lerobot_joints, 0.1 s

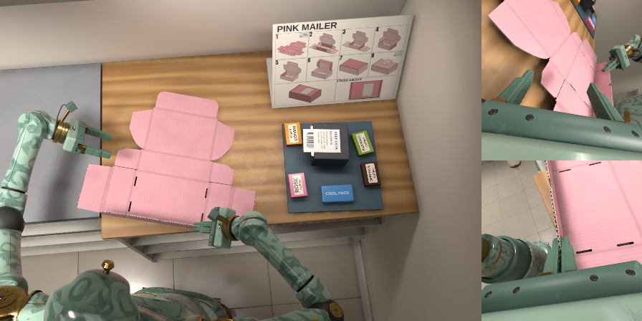R joints 29 54 -45 122 105 -64 148, 362 -111 914, 3 77 -63, 100 -1 3, 3. L joints 52 31 -28 59 137 -108 172, 565 202 952, -1 -88 -47, -75 -30 58, 90. Torso joints 341. Base. Camera 132 -261 2306, 31 4 -95, 14 -99 1
{"right_j1.pos": 29.4, "right_j2.pos": 54.2, "right_j3.pos": -45.2, "right_j4.pos": 121.9, "right_j5.pos": 105.0, "right_j6.pos": -63.9, "right_j7.pos": 148.2, "right_grip.pos": 2, "left_j1.pos": 52.4, "left_j2.pos": 30.6, "left_j3.pos": -27.8, "left_j4.pos": 58.8, "left_j5.pos": 136.9, "left_j6.pos": -108.1, "left_j7.pos": 172.3, "left_grip.pos": 82, "t1.pos": 341.0, "forward.pos": 0.0, "left.pos": 0.0, "turn_left.pos": 0.0}

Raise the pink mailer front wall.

{"right_j1.pos": 29.2, "right_j2.pos": 54.1, "right_j3.pos": -45.1, "right_j4.pos": 121.7, "right_j5.pos": 105.4, "right_j6.pos": -63.8, "right_j7.pos": 147.7, "right_grip.pos": 0, "left_j1.pos": 52.1, "left_j2.pos": 29.6, "left_j3.pos": -27.8, "left_j4.pos": 56.6, "left_j5.pos": 135.9, "left_j6.pos": -107.7, "left_j7.pos": 170.1, "left_grip.pos": 82, "t1.pos": 341.0, "forward.pos": 0.0, "left.pos": 0.0, "turn_left.pos": 0.0}
